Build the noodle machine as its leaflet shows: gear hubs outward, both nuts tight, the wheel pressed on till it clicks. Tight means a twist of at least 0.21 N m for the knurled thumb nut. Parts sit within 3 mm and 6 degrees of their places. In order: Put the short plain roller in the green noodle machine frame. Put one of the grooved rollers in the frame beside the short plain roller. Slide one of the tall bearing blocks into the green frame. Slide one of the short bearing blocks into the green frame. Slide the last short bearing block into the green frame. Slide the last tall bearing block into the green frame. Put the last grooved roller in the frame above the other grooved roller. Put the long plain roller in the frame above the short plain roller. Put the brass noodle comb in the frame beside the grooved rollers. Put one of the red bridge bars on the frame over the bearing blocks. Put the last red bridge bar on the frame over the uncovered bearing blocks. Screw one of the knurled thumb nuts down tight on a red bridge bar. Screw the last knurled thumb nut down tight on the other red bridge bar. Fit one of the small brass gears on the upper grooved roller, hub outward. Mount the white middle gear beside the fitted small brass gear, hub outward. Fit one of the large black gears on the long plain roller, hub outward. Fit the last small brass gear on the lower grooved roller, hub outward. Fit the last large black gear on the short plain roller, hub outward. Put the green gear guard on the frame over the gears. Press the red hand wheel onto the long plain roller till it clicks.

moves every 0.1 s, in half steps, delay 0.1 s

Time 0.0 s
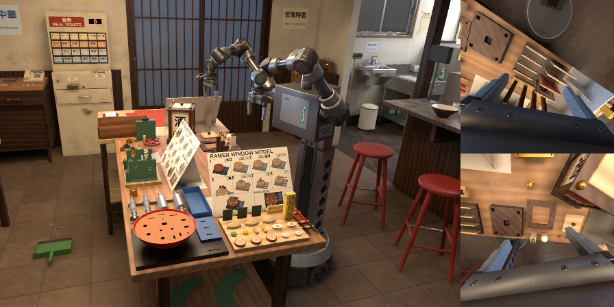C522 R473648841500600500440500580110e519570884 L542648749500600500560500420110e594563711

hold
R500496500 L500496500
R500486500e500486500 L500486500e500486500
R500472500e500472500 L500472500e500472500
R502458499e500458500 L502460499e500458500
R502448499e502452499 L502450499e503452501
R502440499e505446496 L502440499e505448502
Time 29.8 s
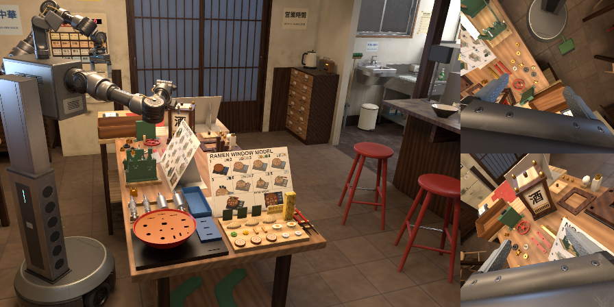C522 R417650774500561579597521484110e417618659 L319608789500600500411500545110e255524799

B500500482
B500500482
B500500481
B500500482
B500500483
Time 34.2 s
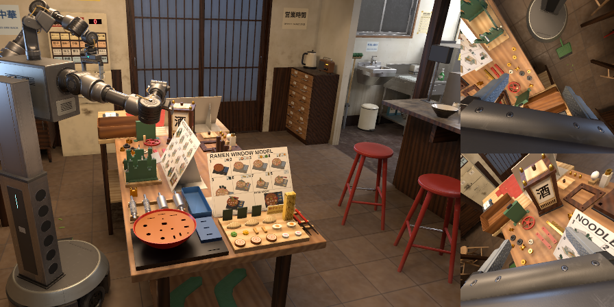C522 R404650776493562579597521492110e413618657 L305609782500600500407500537110e244524789

B473498576
B473498574
B476498567
B479499559
B482499550
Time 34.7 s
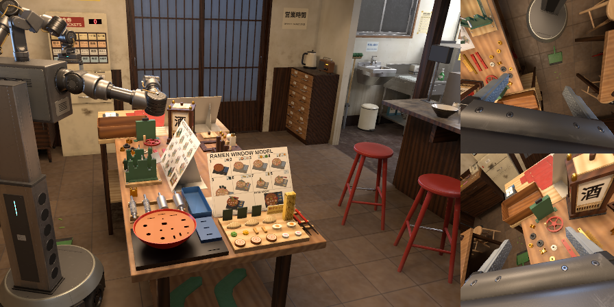C522 R374650798473562574596521518110e415617687 L277608777500600500401500512110e216524768

R502502499 B486499539
B491499527
R502502499 L503500501 B496500513
R504500500 B499500500
B500500490
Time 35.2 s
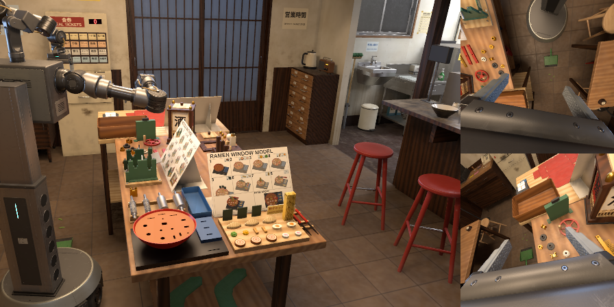C522 R361650804465562571594521528110e413617700 L267608773500600500400500501110e205524756

B500500481
B500500473
R500498496 L501498497 B500500465
B500500457
L502500499 B500500449
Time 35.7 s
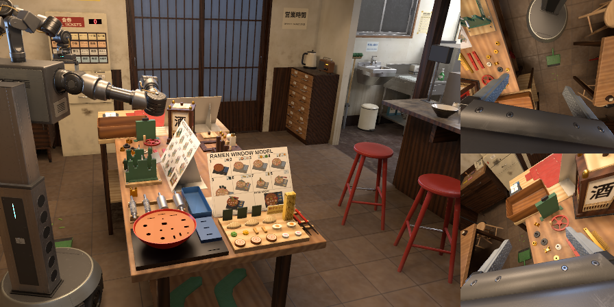C522 R373650793472562574596521519110e414617688 L276608772500600500401500510110e212524759

R502502499 B500500443
B500500437
R501500497 B500500432
B500500426
L499500498 B500500423
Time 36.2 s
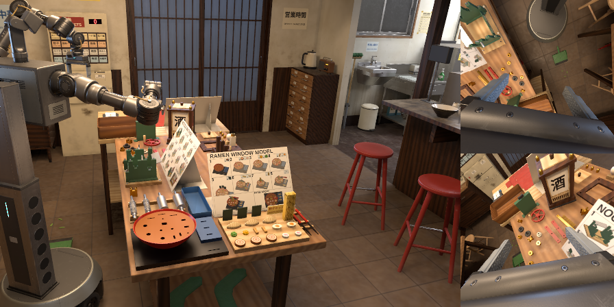C522 R399650760491562578598521495110e411618645 L300608764500600500406500535110e235524768

B500500419
B500500417
R499498498 B500500415
R499498498 B500500414
B500500414
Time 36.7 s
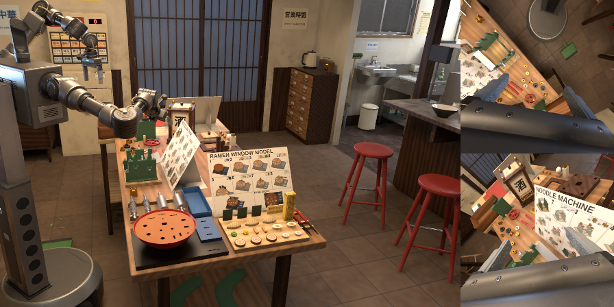C522 R416650718513562578593521468110e398618609 L321609749500600500419500559110e258524770

B500500415
B500500416
B500500419
B500500422
B500500427
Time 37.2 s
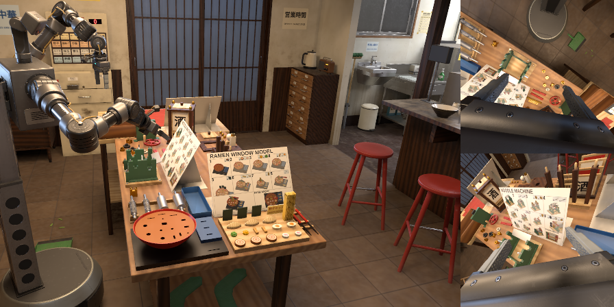C522 R420650663538561569577521440110e364618562 L341609723500600500443500582110e290524763

B500499433
B500499438
B499499443
R499500503 B499499450
R499500503 B500499458
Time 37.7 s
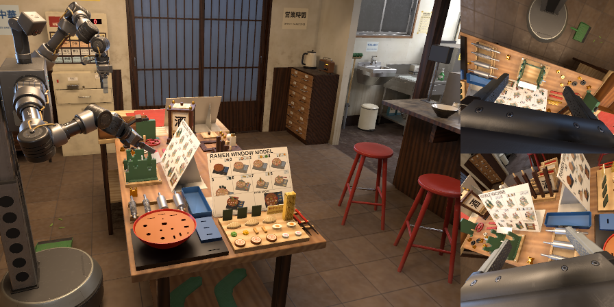C522 R413650630551561560563521425110e341618544 L348609705500600500461500592110e305524755

B500499465
R502500504 B500499475
L500500504 B500499483
R502498506 B500499491
L500500504
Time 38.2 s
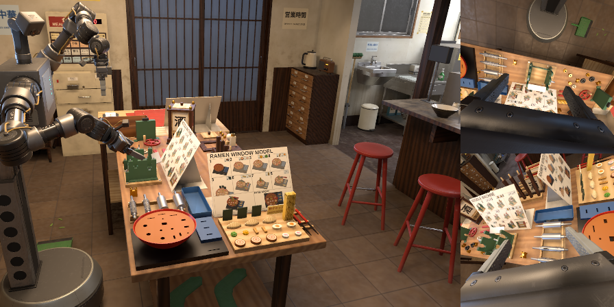C522 R408650615557561555555521419110e324618535 L350609695500600500471500596110e314524749

hold
hold
hold
R500502500497498499460 L499502503 B500500500
R504508505490494498460 L499508513500496500500
R510520509478486494460 L498518531500490500500
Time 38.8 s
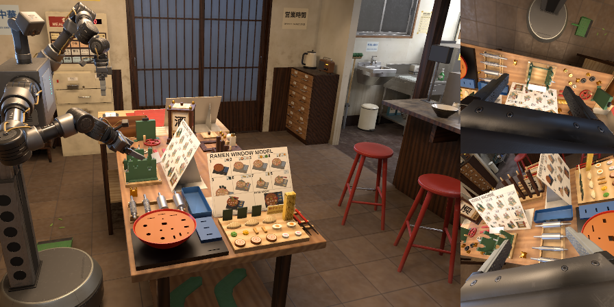C522 R408650615557562555555520419110e324617535 L350609695500600500471500596110e314524749

R519540514466478492460e552526531 L499534555500482500500
R528562521457470490469 L499550576500478500500
R534590529446460490500 L499564598500470500500
R536612530435450490500 L497572612500460500500
R535630533432440492500e589550584 L491578620500448500500
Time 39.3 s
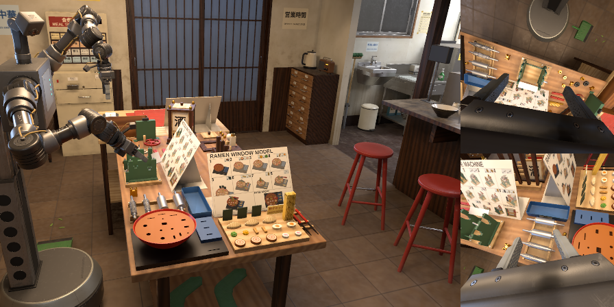C522 R413661618551572546571494430063e336625543 L350618709500600500457500590110e317528761

R533638534430436494500e585534586 L486578623500440500500
R532638535434434497500e582520587 L481578621500440500500
R529634533438434502500e577526598 L476578620500444500500
R528618532448440504500e567528598 L476576614500454500500
R524604531457448505500e554528594 L478574609500462500500
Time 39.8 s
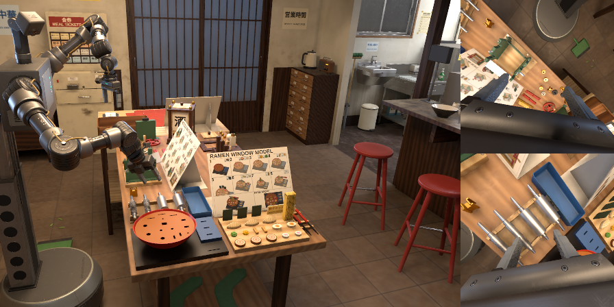C522 R421694626535590524594467488063e357634564 L347637738500600500421500561110e317541787

R520588526466458506500 L481566595500472500500
R515572520474468506500 L483556579500480500500
R512556512484478504500 L488542559503486501500
R509540507492488501500 L491530541503490501500e490518524
R504522500 L495514519
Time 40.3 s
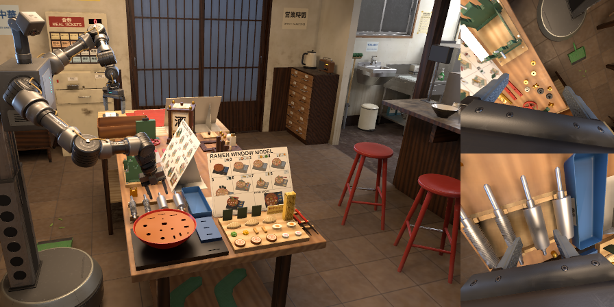C522 R426714632525596509592474528063e367639583 L342652760500600500409500541110e312553805

R502510499 L498504505500498500500
R499502498500500500500
hold
L501500502
hold
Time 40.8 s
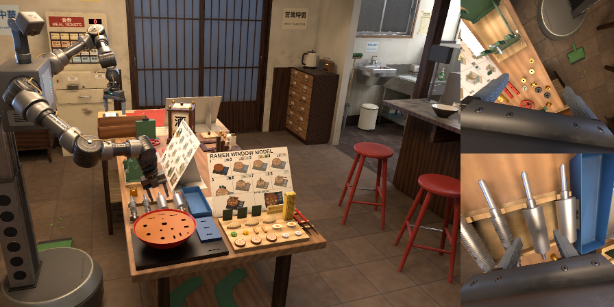C522 R427717632525597508592474531063e367640584 L342654762500600500408500539110e312553806

hold
hold
R503512503500502500500
R507524506
R509534507500502500500
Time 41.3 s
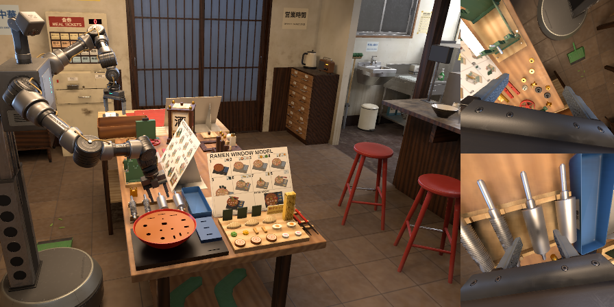C522 R427719633524597508592474530063e367641586 L342654762500600500408500539110e312553806

R510536504500502500500
R508536503
R507528501
R504516500
hold
